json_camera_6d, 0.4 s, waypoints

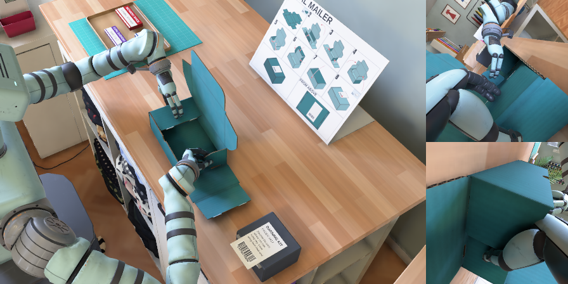R -12 50 1333, 74 0 67, -50 -66 56, 0, tips 15 35 104, 17 44 104, 4 43 105. L -120 -98 1413, 17 77 61, -46 -49 74, 57, tips 13 -5 104, 18 -74 106, 4 -74 105. Base. Camera 1108, 0 -63 -78
{"right": {"position": [-0.012, 0.050, 1.333], "rotation": [-0.441, 0.750, 0.492, -0.501, -0.661, 0.558], "gripper": 0.000, "thumb": [0.015, 0.035, 0.104], "index": [0.017, 0.044, 0.104], "middle": [0.004, 0.043, 0.105]}, "left": {"position": [-0.120, -0.098, 1.413], "rotation": [-0.873, 0.407, -0.268, -0.456, -0.489, 0.743], "gripper": 0.057, "thumb": [0.013, -0.005, 0.104], "index": [0.018, -0.074, 0.106], "middle": [0.004, -0.074, 0.105]}, "base": [0.000, 0.000, 0.000]}

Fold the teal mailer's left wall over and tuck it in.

{"right": {"position": [-0.010, 0.052, 1.336], "rotation": [-0.421, 0.750, 0.509, -0.505, -0.660, 0.556], "gripper": 0.000, "thumb": [0.019, 0.067, 0.085], "index": [0.016, 0.025, 0.094], "middle": [0.004, 0.029, 0.097]}, "left": {"position": [-0.116, -0.088, 1.432], "rotation": [-0.848, 0.520, -0.101, -0.474, -0.660, 0.582], "gripper": 0.014, "thumb": [0.014, -0.032, 0.100], "index": [0.017, -0.057, 0.104], "middle": [0.004, -0.064, 0.104]}, "base": [0.000, 0.000, 0.000]}
